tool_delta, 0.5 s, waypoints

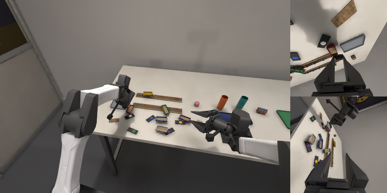R 220 523 448, -67 19 71, 15 -91 39, 44. L -127 636 633, 9 79 61, -89 -21 41, 26. Camera 714, 0 66 75, 100 0 0

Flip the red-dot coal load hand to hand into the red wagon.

R500500500500500500500 L507497513500499500496
